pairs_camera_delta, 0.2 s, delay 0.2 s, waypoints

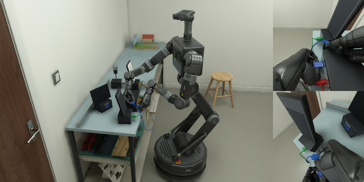R -35 87 1894, 57 80 -19, -82 58 -2, 5, tips 15 33 124, 16 62 124, 7 45 63, -10 42 52, -22 42 48. L 19 135 1957, -54 69 48, -4 -59 81, 4, tips 10 -34 105, 18 -62 109, 7 -45 63, -10 -43 56, -22 -41 51. Base. Camera 1078, -5 -88 -47

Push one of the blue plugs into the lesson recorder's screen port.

R: position x=+19 y=+21 z=+1 rotation rx=-2.3 ry=+1.4 rz=-3.4 grip=-5 thumb thumb_x=+4 thumb_y=+29 thumb_z=-13 index index_x=+5 index_y=-27 index_z=-13 middle middle_x=+0 middle_y=+0 middle_z=-1 ring ring_x=-1 ring_y=+1 ring_z=+3 little little_x=+0 little_y=+1 little_z=+2 | L: position x=-6 y=+2 z=-2 rotation rx=-0.2 ry=-0.3 rz=+0.1 grip=-4 thumb thumb_x=+10 thumb_y=-24 thumb_z=-15 index index_x=+5 index_y=+27 index_z=-19 middle middle_x=+0 middle_y=+0 middle_z=+0 ring ring_x=+0 ring_y=+0 ring_z=+0 little little_x=+1 little_y=+1 little_z=+1 | base forward=+0 left=+1 turn_left=+0.0
